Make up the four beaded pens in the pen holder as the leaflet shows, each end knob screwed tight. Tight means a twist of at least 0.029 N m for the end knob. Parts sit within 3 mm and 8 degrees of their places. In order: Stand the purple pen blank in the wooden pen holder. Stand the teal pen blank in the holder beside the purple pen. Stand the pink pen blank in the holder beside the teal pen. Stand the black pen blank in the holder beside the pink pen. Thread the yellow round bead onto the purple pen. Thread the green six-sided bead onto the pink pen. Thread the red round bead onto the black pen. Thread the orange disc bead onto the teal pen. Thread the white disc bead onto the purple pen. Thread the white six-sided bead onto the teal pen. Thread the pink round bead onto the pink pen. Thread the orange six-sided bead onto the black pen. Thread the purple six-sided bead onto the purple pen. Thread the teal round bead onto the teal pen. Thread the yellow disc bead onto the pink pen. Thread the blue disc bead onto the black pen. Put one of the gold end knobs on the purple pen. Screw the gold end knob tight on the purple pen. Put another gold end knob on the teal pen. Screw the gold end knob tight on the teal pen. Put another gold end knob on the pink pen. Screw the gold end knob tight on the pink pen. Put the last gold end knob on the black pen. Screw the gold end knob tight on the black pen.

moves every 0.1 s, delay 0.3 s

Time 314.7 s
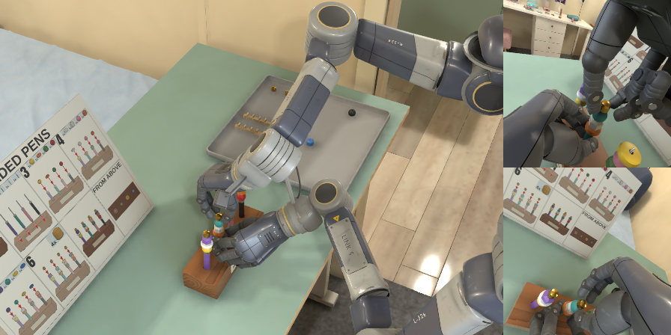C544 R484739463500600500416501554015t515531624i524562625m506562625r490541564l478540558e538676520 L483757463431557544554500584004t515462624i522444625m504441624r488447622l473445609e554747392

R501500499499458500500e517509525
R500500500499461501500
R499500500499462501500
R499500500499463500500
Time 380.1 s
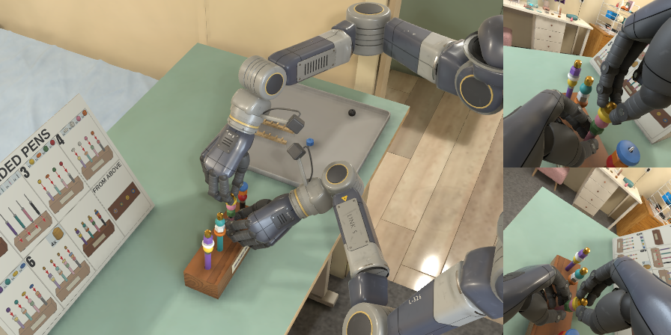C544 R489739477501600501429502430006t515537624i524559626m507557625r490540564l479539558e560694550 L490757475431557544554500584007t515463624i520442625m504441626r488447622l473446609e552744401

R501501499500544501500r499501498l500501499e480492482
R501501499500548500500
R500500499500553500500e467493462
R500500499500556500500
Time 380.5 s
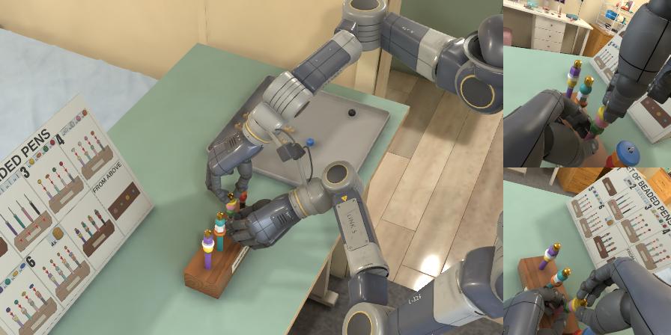C544 R489739476501600500401501486005t515537624i524558626m507556625r490541562l479540556e558690549 L490756475431557544554500584007t515463624i521442625m504442626r488447622l473446609e552744401

R500501499501556499500i500498499m500499500e469499451
R502501499501556499500t500502500i500499500e473488450
R502501499501553499500t500499500i500501500m500501500e479473453 Le500498500
R501500499501519500500t500498500i500503500m500502500e493462480
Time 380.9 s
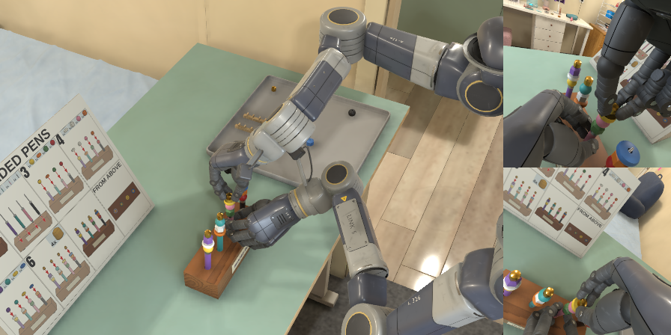C544 R489739476500600498420501560005t515537624i524558626m507556625r490541561l478540555e545688535 L490757475431557544554500584007t515463624i521442625m504442626r488447622l473446609e551745401

R501500499500475500500t500497500i500504500m500504500e508468514
R502500502500450499500t500497500i500505500m500505500
R503501502500444499500
R502500500499444500500t500498499
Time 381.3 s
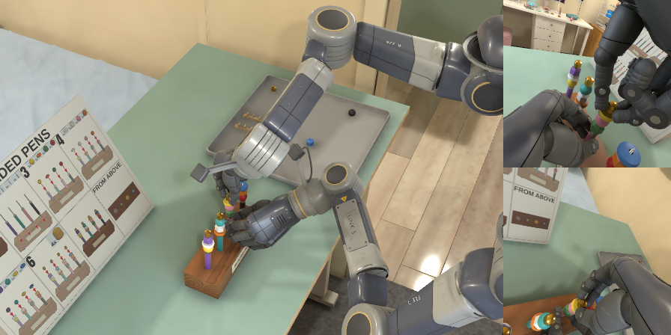C544 R489739476500600499454501589009t515534625i524560626m507557625r490541561l478540555e537679519 L489756474431557544554500584007t515463624i521442625m504442626r488447622l473446609e552744401

R501500499499444500500t500499499m500501500e533503546
R501500499499448501500i500499500m500501500r500500502l500500502
R501499499499454501500r500499503e525506527
R501499498499458501500
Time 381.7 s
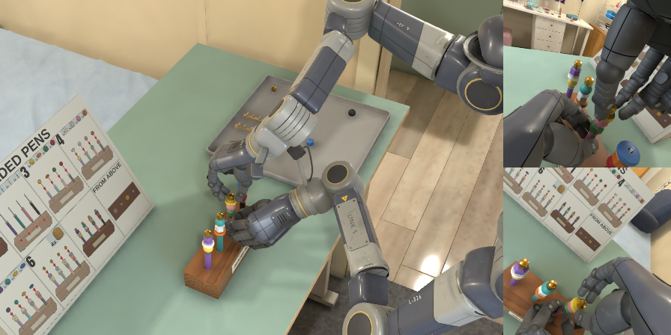C544 R489739476502600500404502528016t515532624i524564626m507561625r490541561l478540555e547675537 L490756475431557544554500584007t515463624i521442625m504442626r488447622l473446609e552744401

R500499499499460501500r500500502l500500502
R499500500499462501500r500500502
R499499499499463501500t500500501i500499500r500500502
R500500499500462500500l501499501
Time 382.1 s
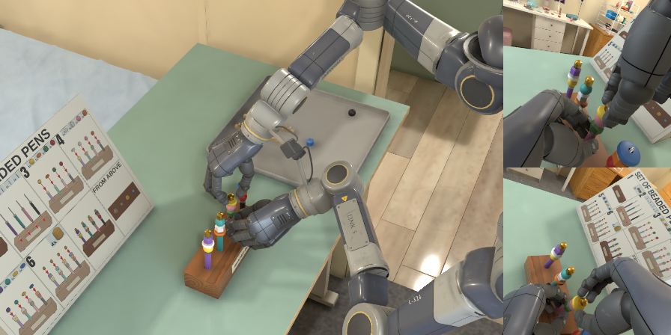C544 R490739476502600501408502461016t515531624i524563626m507562625r490540563l478540557e558677549 L490756475431557544554500584007t515463624i521442625m504442626r488447622l473446609e552744401

R500500498500460500500r500500501e490537488
R501500498500457500500t500506500i500494500m500495500l501499501e485539480
R501502500500453500500
R501501499500462501500t500506499i500493499
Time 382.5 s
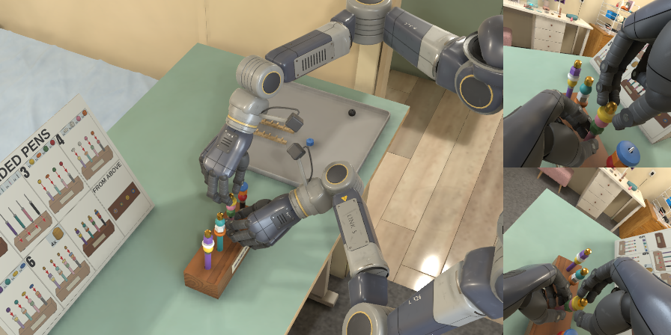C544 R489739477501600501444502417016t515531625i524562626m507562625r490540565l478540559e560687551 L490756475431557544554500584007t515463624i521442625m504442626r488447622l473446609e552744401

R501501499500501501500t500505499i500496499m500495500e500498501
R502501500501537500500t500502499m499500500e518494521
R503500502501547500500t501505498i499497499m500499499r500500498l500500499
R502501500500545500500r500500497l500500497
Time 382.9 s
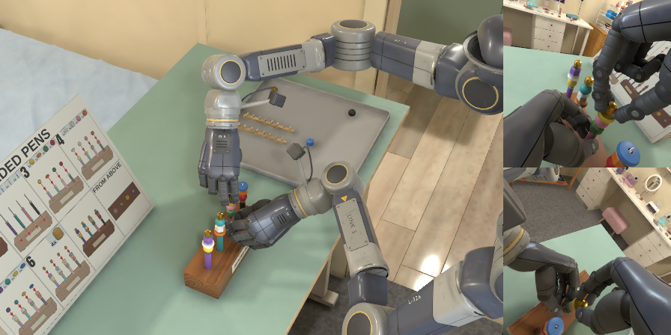C544 R489739476500600501494501400007t515536625i524557626m507558625r490540566l479539560e552698541 L490757475431557544554500584007t515463624i521442625m504442626r488447622l473446609e552744401

R501501499500543501500t501504499m500497499
R500500499500542501500i499496499r500500497
R501500498500540501500r500501498l500501498
R501500498500541500500
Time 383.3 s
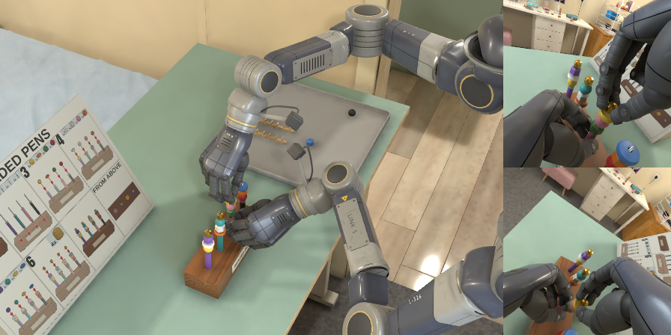C544 R489739477502600501434502425005t514537624i524557626m507558625r490540564l478539558e560695550 L490757475431557544554500584007t515463624i521442625m504442626r488447622l473446609e552744401

R501500499500544500500
R501501499500547500500
R501501499500551500500e470496467
R501501499500554500500
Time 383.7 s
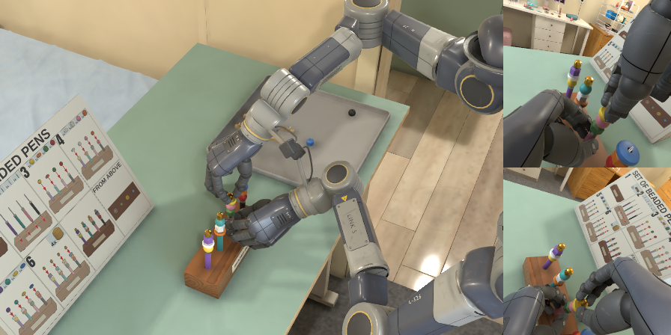C544 R489739476502600500403502477005t514537624i524556626m506557625r490541562l478540556e558689549 L490757475431557544554500584007t515463624i521442625m504442626r488447622l473446609e552744401

R501500499501555500500e468499453
R501500499501556500500t501503499i500498499m500499499e472498452
R501501499501556500500t500501500i500499500m500500499e476486452
R502501500501547500500t500499500i500502500m500502500e483478460 Le499500500
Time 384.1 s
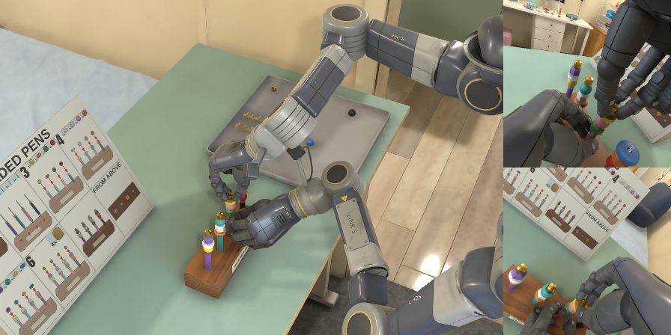C544 R489739476501600498415502552005t515536624i524556626m506557625r490541561l478540555e547688537 L490757475431557544554500584007t515464624i521442625m504442626r488447622l473446609e552744401

R501499500501525500500t500498500i500503500m500503500
Rt500496500i500505500m500504501 Lt503486496
R502501500500501500500i500504500m500504500 Lt502487496m500503499
hold
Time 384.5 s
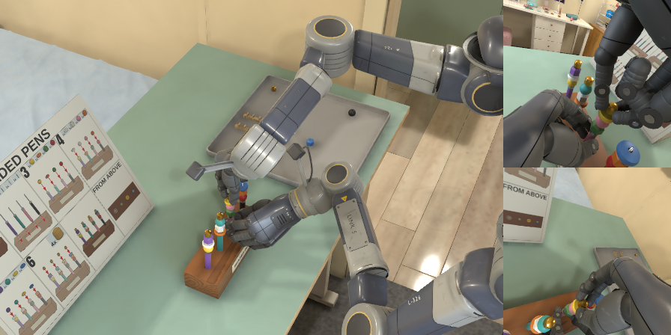C544 R489739476500600499467501594006t514535624i524556626m506557624r490541561l478540555e537683518 L490757475431557544554500584007t515464624i521443625m504442625r488447622l473446609e552744401

Rm500501500
R500500499i500502500r500500502l500500502
R500500499e499494497
R500500498500491500500r500500502e501483501
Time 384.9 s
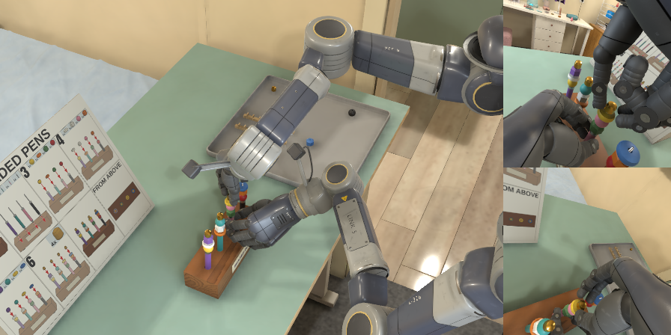C544 R489739476500600499474501596015t514532624i524561626m506562625r490541561l478540555e536683516 L490756475431557544554500584007t515464624i521442625m504442626r488447622l473446609e552744401

R500501498500470500500r500500502l500500501
R501501500500452500500t501500500m500501500r500500502e516486537
R502500501500445500500i499499500l501500501
R502500501500444500500r500500501
